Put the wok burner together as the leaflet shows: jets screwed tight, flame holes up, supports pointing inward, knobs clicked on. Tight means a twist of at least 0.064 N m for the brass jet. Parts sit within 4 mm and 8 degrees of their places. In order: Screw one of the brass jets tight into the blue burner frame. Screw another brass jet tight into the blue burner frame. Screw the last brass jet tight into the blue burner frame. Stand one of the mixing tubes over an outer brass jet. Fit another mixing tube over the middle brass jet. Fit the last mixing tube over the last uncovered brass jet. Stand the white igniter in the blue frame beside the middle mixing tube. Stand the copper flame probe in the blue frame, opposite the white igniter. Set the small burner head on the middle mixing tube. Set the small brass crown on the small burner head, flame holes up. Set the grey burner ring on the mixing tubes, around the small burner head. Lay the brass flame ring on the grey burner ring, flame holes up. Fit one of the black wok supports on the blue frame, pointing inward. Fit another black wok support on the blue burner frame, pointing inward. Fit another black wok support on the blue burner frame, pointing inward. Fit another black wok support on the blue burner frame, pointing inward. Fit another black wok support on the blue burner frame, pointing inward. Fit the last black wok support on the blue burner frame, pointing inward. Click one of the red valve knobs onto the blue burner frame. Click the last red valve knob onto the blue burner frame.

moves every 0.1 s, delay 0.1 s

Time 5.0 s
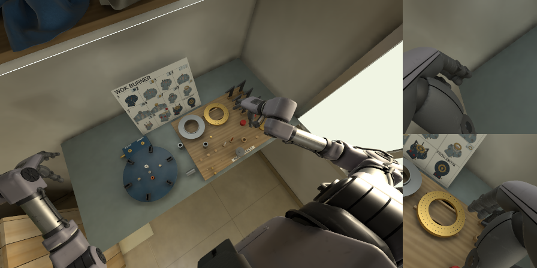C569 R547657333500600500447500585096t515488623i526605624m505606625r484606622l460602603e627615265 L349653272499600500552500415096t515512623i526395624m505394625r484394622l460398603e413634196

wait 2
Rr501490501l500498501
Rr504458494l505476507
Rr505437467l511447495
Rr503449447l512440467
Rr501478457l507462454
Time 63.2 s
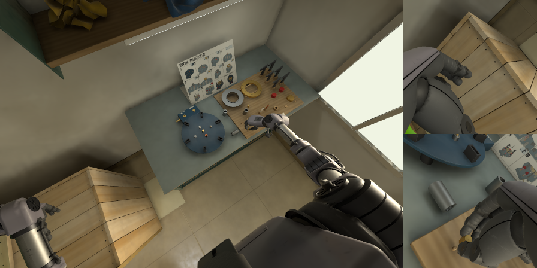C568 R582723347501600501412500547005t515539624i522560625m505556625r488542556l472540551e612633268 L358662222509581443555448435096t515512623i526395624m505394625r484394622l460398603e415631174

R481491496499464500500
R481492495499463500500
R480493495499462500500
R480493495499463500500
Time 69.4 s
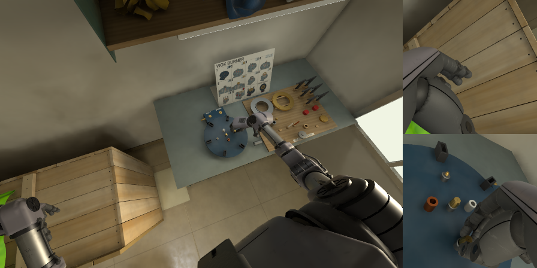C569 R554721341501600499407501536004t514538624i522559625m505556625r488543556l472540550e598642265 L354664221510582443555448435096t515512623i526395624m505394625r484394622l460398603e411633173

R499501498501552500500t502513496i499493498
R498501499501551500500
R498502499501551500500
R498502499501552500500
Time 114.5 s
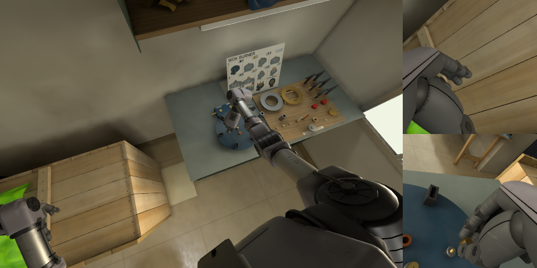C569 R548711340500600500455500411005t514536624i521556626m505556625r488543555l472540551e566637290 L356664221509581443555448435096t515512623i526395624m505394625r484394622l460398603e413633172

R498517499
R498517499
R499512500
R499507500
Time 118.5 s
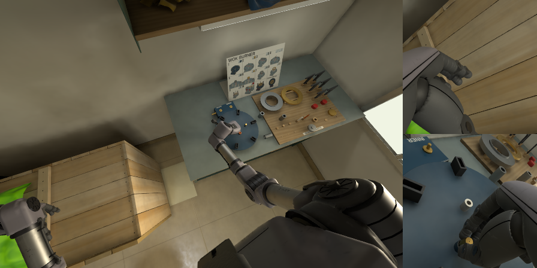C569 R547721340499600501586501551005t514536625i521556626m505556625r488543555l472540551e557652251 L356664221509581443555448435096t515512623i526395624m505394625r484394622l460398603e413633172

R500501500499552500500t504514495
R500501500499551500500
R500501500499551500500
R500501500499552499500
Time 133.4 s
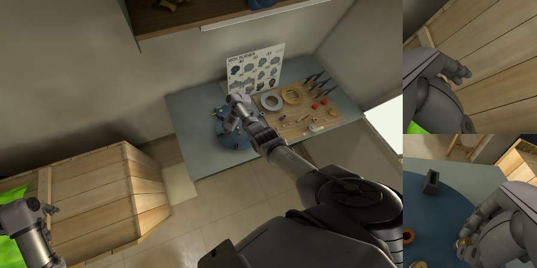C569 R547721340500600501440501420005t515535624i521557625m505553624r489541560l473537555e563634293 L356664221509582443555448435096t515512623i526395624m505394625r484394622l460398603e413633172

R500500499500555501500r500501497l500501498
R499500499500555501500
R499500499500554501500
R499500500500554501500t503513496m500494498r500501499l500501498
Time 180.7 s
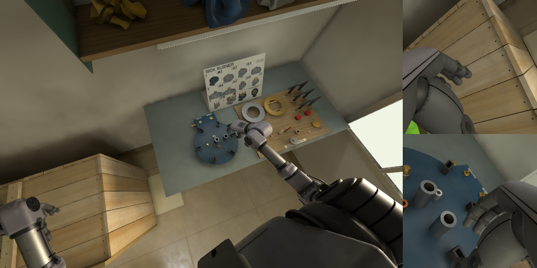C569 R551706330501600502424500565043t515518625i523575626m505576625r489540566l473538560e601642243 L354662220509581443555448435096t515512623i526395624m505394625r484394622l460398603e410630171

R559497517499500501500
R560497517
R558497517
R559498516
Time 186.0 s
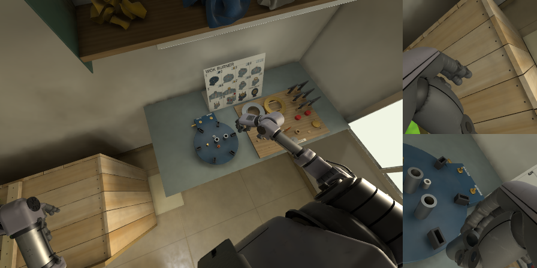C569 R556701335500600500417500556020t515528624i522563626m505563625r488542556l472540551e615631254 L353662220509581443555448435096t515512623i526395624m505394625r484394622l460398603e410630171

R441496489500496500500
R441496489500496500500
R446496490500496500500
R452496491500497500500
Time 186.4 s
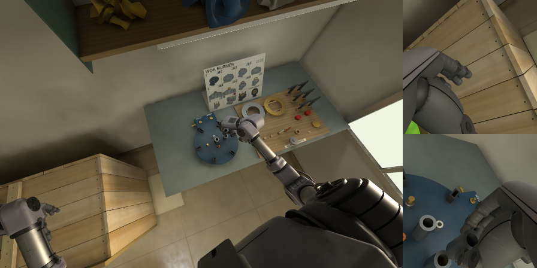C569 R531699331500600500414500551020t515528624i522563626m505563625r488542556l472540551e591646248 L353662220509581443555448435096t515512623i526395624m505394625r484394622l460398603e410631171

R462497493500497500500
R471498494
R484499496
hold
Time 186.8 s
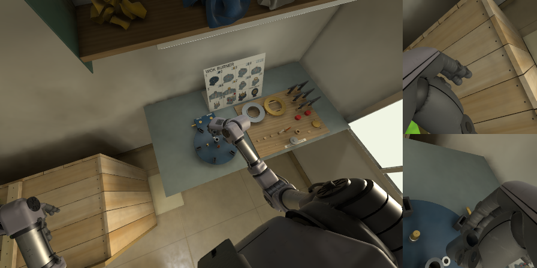C569 R516698328500600500412500548020t515528624i522563626m505563625r488542556l472540551e570651244 L353662220509581443555448435096t515512623i526395624m505394625r484394622l460398603e410631171

hold
hold
B500501499
B502509493
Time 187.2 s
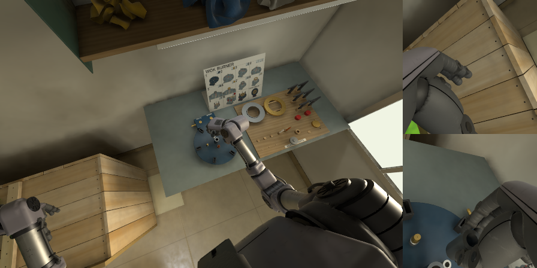C569 R516698328500600500412500548020t515528624i522563626m505563625r488542556l472540551e570651244 L353662220509581443555448435096t515512623i526395624m505394625r484394622l460398603e410630171

B505522482
B509538469
B512549459
R498500500 B513555454
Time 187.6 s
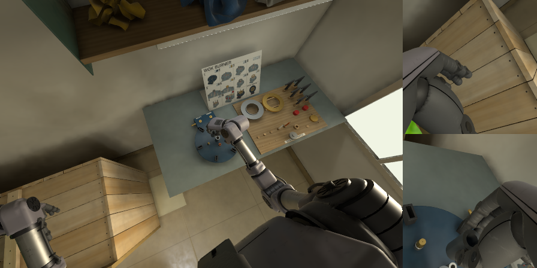C569 R516702331500600500413500549020t515528624i522563626m505563625r488542556l472540551e571655248 L352666225508581443554448434096t515512623i526395624m505394625r484394622l460398603e411634175

B513554455
B511548459
Rt505524492 B508536469
B504520483
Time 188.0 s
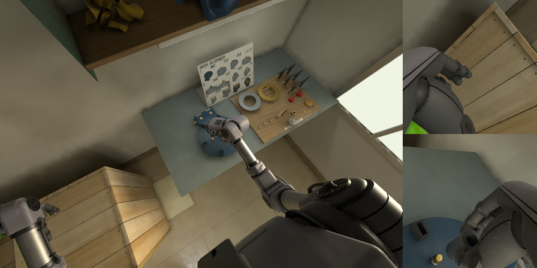C569 R516700326499600500412499548020t515528625i522563626m505563625r488542556l472540551e573653245 L355664217510581443556448435096t515512623i526395624m505394625r484394622l460398603e415633169

hold
hold
hold
hold
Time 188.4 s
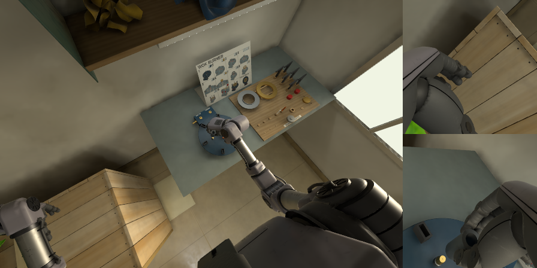C569 R518698329500600500412500548020t517528625i522563626m505563625r488542556l472540551e572651245 L356662221509581443555448435096t515512623i526395624m505394625r484394622l460398603e412631173

hold
hold
R501507500499500500500
R502514500498500500500t502525492
R502518501
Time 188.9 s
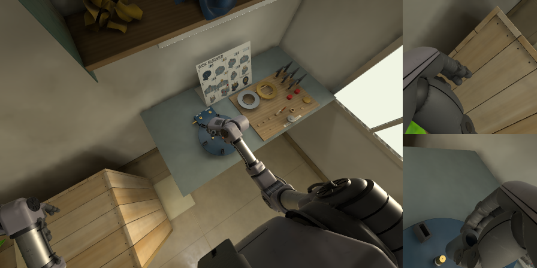C569 R518699329500600500412500548020t517528625i522563626m505563625r488542556l472540551e572651245 L355662221509581443555448435096t515512623i526395624m505394625r484394622l460398603e412631172

R502518501
R501515500
R500510499
R500504500
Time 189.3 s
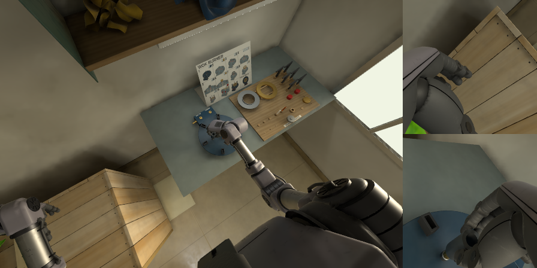C569 R519706329500600498412501548020t516528625i522563626m505563625r488542556l472540551e572651246 L355662221509581443555448435096t515512623i526395624m505394625r484394622l460398603e412631172

hold
hold
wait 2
R500500500499500500500
hold
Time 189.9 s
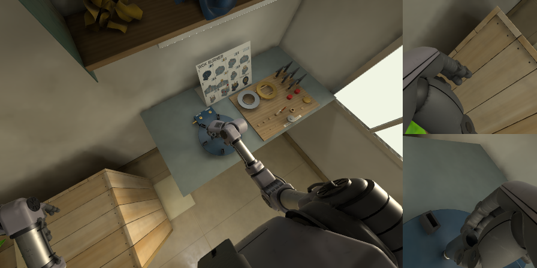C569 R519708329500600498412501548020t516528625i522563626m505563625r488542556l472540551e572651246 L355662221509581443555448435096t515512623i526395624m505394625r484394622l460398603e412631172

R500502501
R501505500
R501506500
R500506500
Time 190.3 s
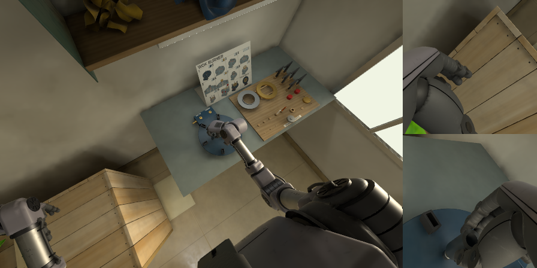C569 R519709329500600498412501548020t516528625i522563626m505563625r488542556l472540551e572651246 L355662221509581443555448435096t515512623i526395624m505394625r484394622l460398603e412631172

R499506500
R500506500
R500506500t502524492
R500505500
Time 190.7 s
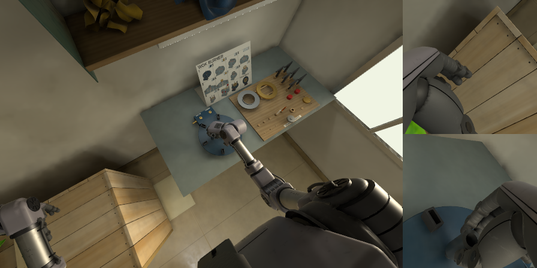C569 R519711329500600497413501548020t516528625i522563626m505563625r488542556l472540551e571651247 L355662221509581443555448435096t515512623i526395624m505394625r484394622l460398603e412631172

R500505500
R500506500
R500506500
R500506500
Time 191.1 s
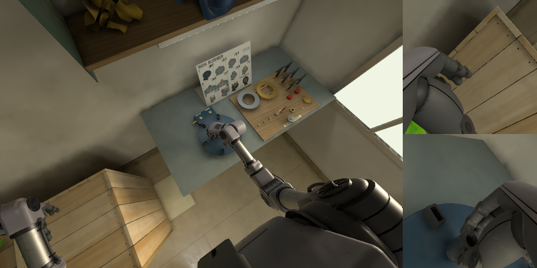C569 R519714329500600498412501548020t515528625i522563626m505563625r488542556l472540551e571651247 L355662221509581443555448435096t515512623i526395624m505394625r484394622l460398603e412631172

R500506500
R500505500
hold
R500500499
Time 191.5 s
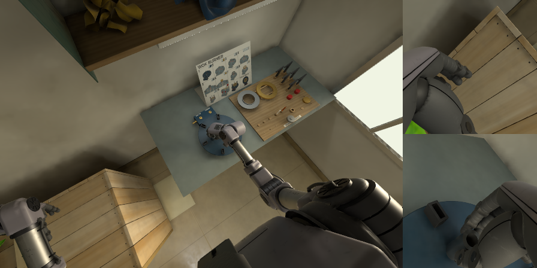C569 R519716329500600498412501548020t515528625i522562625m505563625r488542556l472540551e570651247 L355662221509581443555448435096t515512623i526395624m505394625r484394622l460398603e412631172

hold
R500500500
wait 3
Rt501513496i499493498m500495498
Rt500499500i500499500m500499500
Ri500501500m500501500
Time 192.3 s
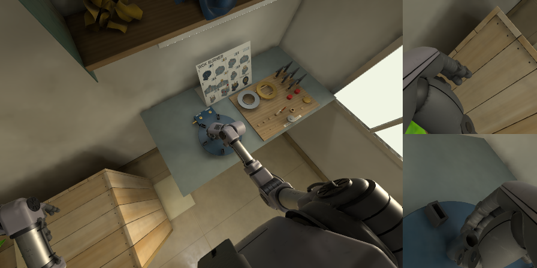C569 R519715329500600498412501548020t515528625i522563626m505563625r488542556l472540551e570651247 L355662221509581443555448435096t515512623i526395624m505394625r484394622l460398603e412631172

hold
Rt500501500i500501500m500501500
Rt500500499i500501500m500501500
Rt500496500i501505500m500505500
Rt500493499i501509499m500509500r500498505l500499504
Rt500493500i501509500m500509500r500497506
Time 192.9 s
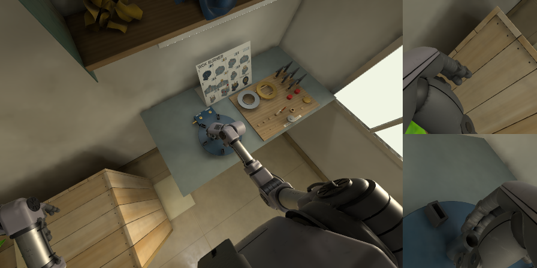C569 R519715329500600498412501548029t515524625i522567626m505567625r488542556l472540551e571651247 L355662221509581443555448435096t515512623i526395624m505394625r484394622l460398603e412631172

Rt500496500m500505500r500498507l500499505
Rt500499500i500502500r500500505l500499504
Rr500500504l500499504
Rt500501500
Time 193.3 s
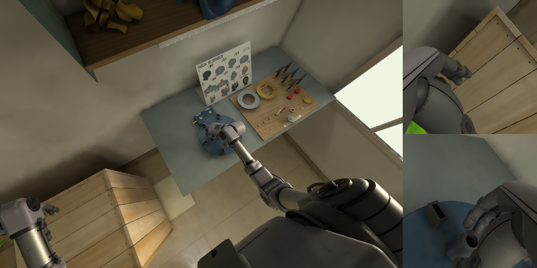C569 R519715329500600498412501548041t515518624i523574625m505574625r489540564l473538557e571651247 L355662221509581443555448435096t515512623i526395624m505394625r484394622l460398603e412631172

Rr500500501
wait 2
R501494500
R501485500
R511481504
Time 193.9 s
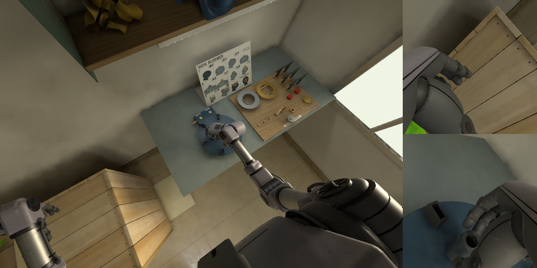C569 R519715329500600498412501548040t515519624i523574625m505574625r489540566l473538559e571651247 L355662221509581443555448435096t515512623i526395624m505394625r484394622l460398603e412631172

R527485510
R531490512
R517496507
R504499502500500500500
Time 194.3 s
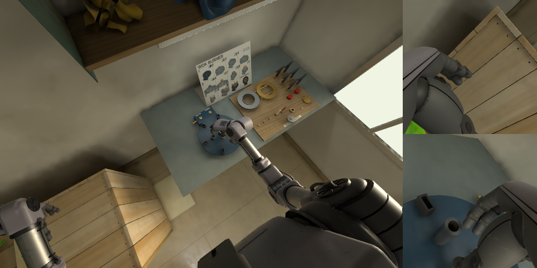C569 R529708332500600498412501548040t515519624i523574625m505574625r489540566l473538559e582649250 L356662221509581443555448435096t515512623i526395624m505394625r484394622l460398603e412631172

hold
R500500500
Rt500499500i500502500
Rt500493501i501509502m500491497
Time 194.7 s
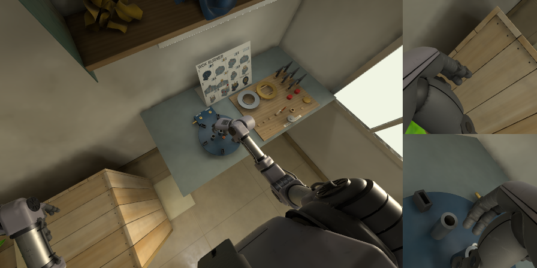C569 R529708333500600498412501548040t515519624i523574625m505574625r489540566l473538559e582649250 L355662221509581443555448435096t515512623i526395624m505394625r484394622l460398603e412631172

Rt500482501i502520502m500478480
Rt500474499i502523500m500471461
Rt500476497i502520497m500480456
Rm500493472
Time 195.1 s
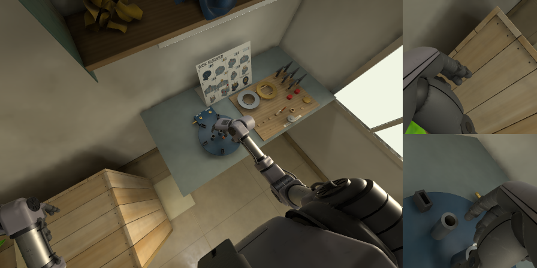C569 R529708332500600498412501548055t515503625i525594627m505551604r489540566l473538559e582649250 L355662221509581443555448435096t515512623i526395624m505394625r484394622l460398603e412631172

Rt500493499m500499491
Rm500500497
Rm500500498
R504500501t500508502i499494501
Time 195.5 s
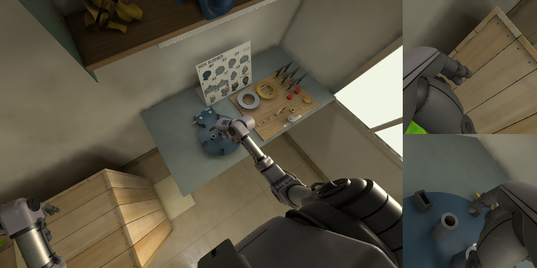C569 R529708332500600498412501548072t515487623i526605624m505543576r489540566l473538559e582649250 L355662221509581443555448435096t515512623i526395624m505394625r484394622l460398603e412631172

R525501509t500511501i499491501m500500499
R548502518t500513501i499489501
R560501524501500500500t500511498i499490499
R560501524t500511492i499490494
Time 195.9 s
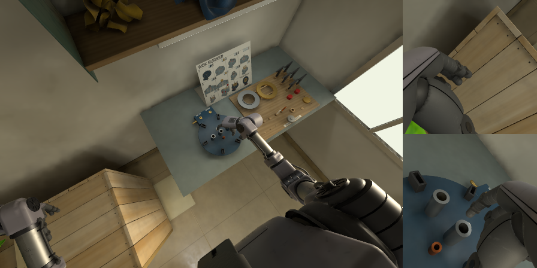C569 R542709337500600498412501548054t515500624i525594626m505544575r489540566l473538559e591646254 L356662221509581443555448435096t515512623i526395624m505394625r484394622l460398603e412631172

R561502524t500511488i499490489
R562502524t501510487i500490487
R561501524501500500500t500510491i499491490
R559501523t500510496i499491495
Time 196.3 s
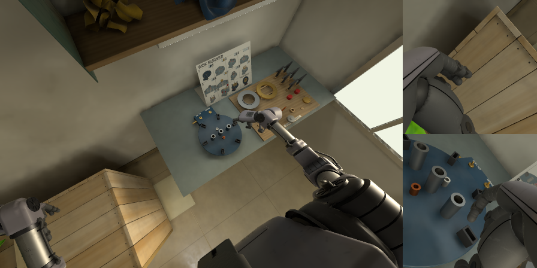C569 R570709348500600499412500548030t515516610i524577611m505543574r489540566l473538559e611632266 L355662221509581443555448435096t515512623i526395624m505394625r484394622l460398603e412631172

R556501522t500510498i499490498
R549501520t500506499
R539501515i499495500
R529501511t500500501i500496500
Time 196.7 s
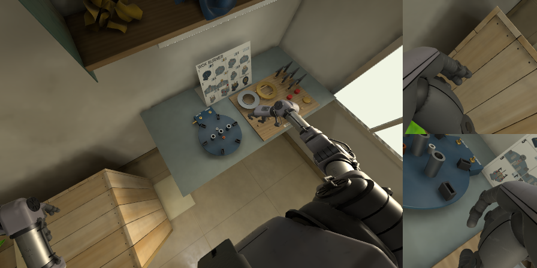C569 R589710356500600499412500548016t515525608i523568610m505543574r489540566l473538559e615625274 L355662221509581443555448435096t515512623i526395624m505394625r484394622l460398603e412631172

R516501506501500499500t500500501
Rt500501500
Rt500503499
Ri500496499m500500499
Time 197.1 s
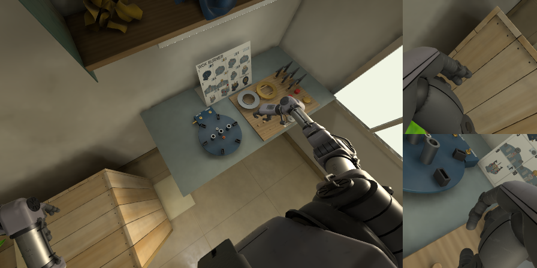C569 R595710358500600500412500548014t515526609i523565610m505543574r489540566l473538559e614623278 L355662221509581443555448435096t515512623i526395624m505394625r484394622l460398603e412631172

R500500500t500501500i500499500m500500499 B500499500
Rt500501499i500498499 B499492500
Rt500501500i500502500m500500501 B498479500
B497463499
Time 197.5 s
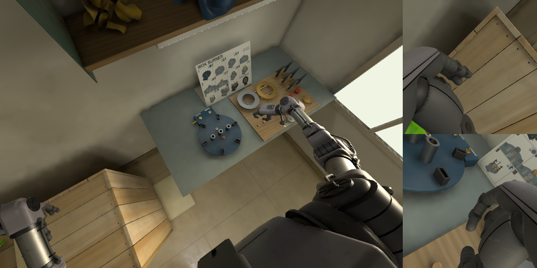C569 R596710358500600500412500548010t515528608i522563609m505544574r489540566l473538559e614623278 L356662222509581443555448435096t515512623i526395624m505394625r484394622l460398603e412631173

B496451499
B496443499
B496441499
B495442498
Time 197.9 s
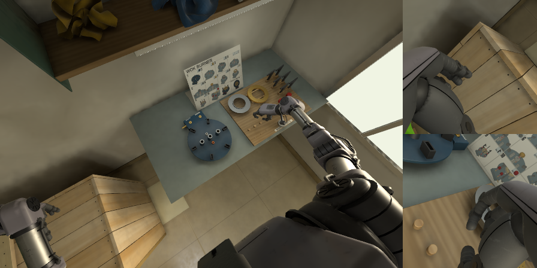C569 R597714362500600500412500548011t515528608i522565609m505544575r489540566l473538559e613627281 L357666225509581443555448435096t515512623i526395624m505394625r484394622l460398603e411634175

B496450498
B497461499
B498476500
hold
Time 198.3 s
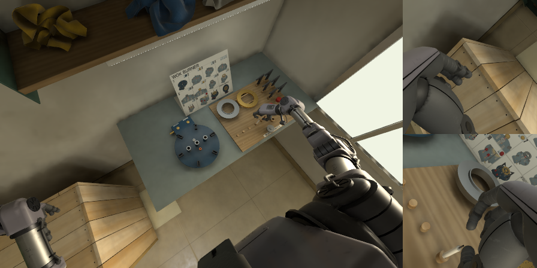C569 R597710359501600500412500548011t515528608i522565609m505544575r489540566l473538559e614624278 L357663221509582443555448435096t515512623i526395624m505394625r484394622l460398603e413631172

hold
hold
hold
hold
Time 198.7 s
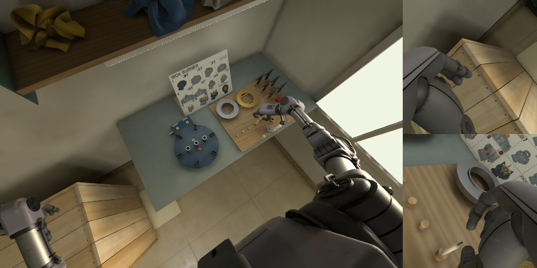C569 R595711358500600500412500548011t515528608i522565609m505544575r489540566l473538559e615624278 L356663221509581443555448435096t515512623i526395624m505394625r484394622l460398603e413631172

hold
R499508501
R499516501
R498521501
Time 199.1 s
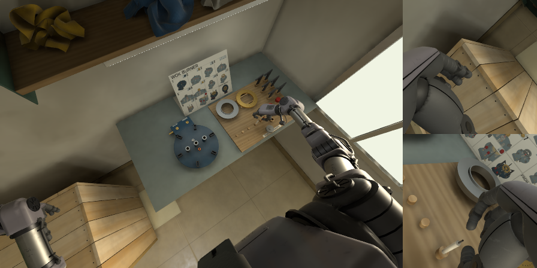C569 R595713358500600500412500548011t515528608i522565609m505544575r489540566l473538559e613625278 L356663221509581443555448435096t515512623i526395624m505394625r484394622l460398603e413631172

R499520500
R499515500
R499509500
R500504500
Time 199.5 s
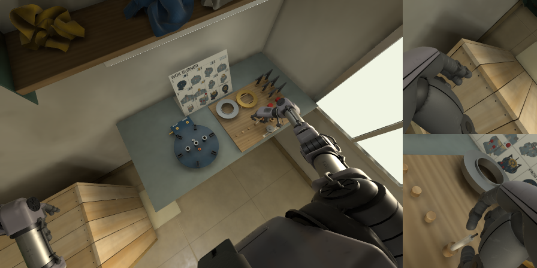C569 R595720358500600500412500548011t515528608i522565609m505544575r489540566l473538559e606628282 L356663221509581443555448435096t515512623i526395624m505394625r484394622l460398603e413631172

hold
hold
R500500500t500502500i500499500
Rt500505500i500496500
hold
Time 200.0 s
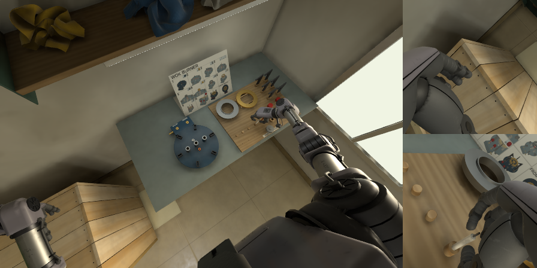C569 R595721358500600500412500548009t515529608i522564609m505544575r489540566l473538559e605628283 L356663221509581443555448435096t515512623i526395624m505394625r484394622l460398603e413631172

Ri500496500
Rt500502500i500496500
Rt500502500i500496500
Rt500502500i500496500
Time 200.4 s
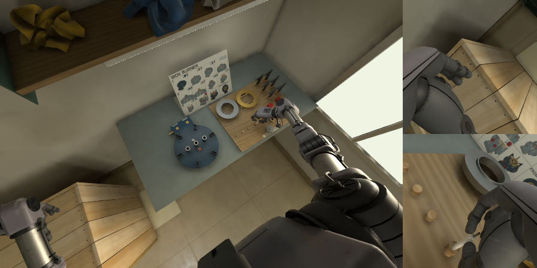C569 R595721358500600500412500548002t515534608i522559609m505544575r489540566l473538559e605628283 L356663221509581443555448435096t515512623i526395624m505394625r484394622l460398603e413631172

Rt500503500i500496500
Rt500503500i500496500
Rt500499500i500500501
Rt501502498i500498498m500500499
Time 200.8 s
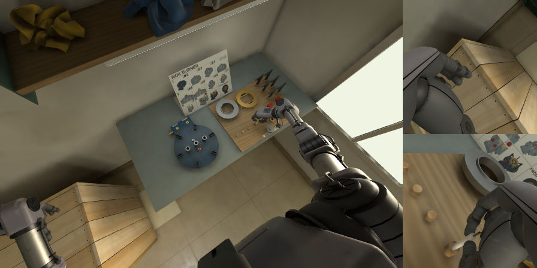C569 R595721358500600500412500548000t515535609i522555610m505544575r489540566l473538559e605628283 L356663221509581443555448435096t515512623i526395624m505394625r484394622l460398603e413631172

Rt501505497i500495497m500500497r500500497l500500498
Rt501508496i499493495
Rm500500497r500500497l500500497
Rt501508497i499493496m500500497r500500497
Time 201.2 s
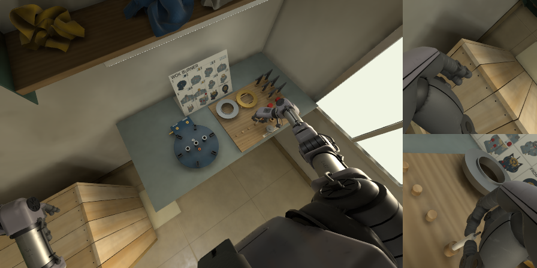C569 R595721358500600500412500548000t515536607i522554609m505544572r489540563l473538557e605628283 L356663221509581443555448435096t515512623i526395624m505394625r484394622l460398603e413631172

Rm500500497l500500498
Rm500500497r500500497l500500498
R500499500t502507497m500500497r500501497l500500498
R500494500
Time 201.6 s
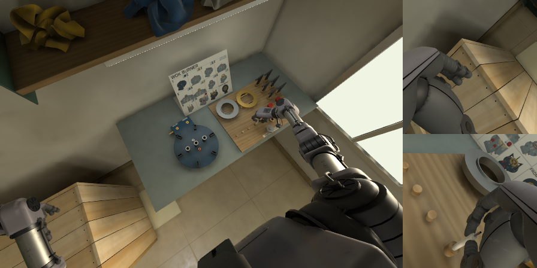C569 R595721358500600500412500548000t514537608i522554609m505544568r489540560l473538555e605628283 L356663221509581443555448435096t515512623i526395624m505394625r484394622l460398603e413631172

R501486501m500500497r500501498l500501498
R500475500
R495467499500499500500m500500497r500501498l500501498
R478468493500496500500
